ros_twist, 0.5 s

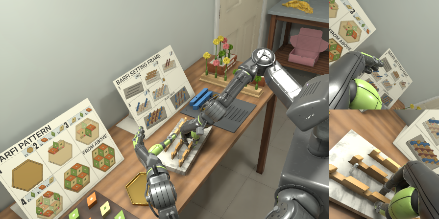R 477 -101 50, -2 -2 -100, 100 -1 -2, 3, tips 15 34 124, 16 58 126, 6 45 63, -10 43 56, -22 42 51. L 483 132 292, 8 -99 11, -99 -7 9, 96, tips 15 12 123, 21 -106 124, 4 -106 125, -13 -107 122, -28 -104 102. Base. Camera 68 756 932, 42 -69 -59, -88 -48 -7

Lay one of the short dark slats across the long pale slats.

right_twist: {linear: {x: -0.003, y: -0.069, z: 0.092}, angular: {x: 0.02, y: -0.35, z: -0.02}}
right_gripper: {position: 0.008}
right_thumb: {thumb_x: 0.000, thumb_y: -0.003, thumb_z: 0.000}
right_index: {index_x: 0.000, index_y: 0.003, index_z: 0.000}
right_middle: {middle_x: 0.000, middle_y: -0.002, middle_z: 0.013}
right_ring: {ring_x: 0.001, ring_y: -0.002, ring_z: 0.012}
right_little: {little_x: 0.000, little_y: -0.004, little_z: 0.009}
left_twist: {linear: {x: 0.000, y: 0.001, z: 0.000}, angular: {x: 0.00, y: 0.00, z: 0.00}}
left_gripper: {position: 0.096}
left_thumb: {thumb_x: 0.000, thumb_y: 0.000, thumb_z: 0.000}
left_index: {index_x: 0.000, index_y: 0.000, index_z: 0.000}
left_middle: {middle_x: 0.000, middle_y: 0.000, middle_z: 0.000}
left_ring: {ring_x: 0.000, ring_y: 0.000, ring_z: 0.000}
left_little: {little_x: 0.000, little_y: 0.000, little_z: 0.000}
cmd_vel: {linear: {x: 0.000, y: 0.000}, angular: {z: 0.000}}
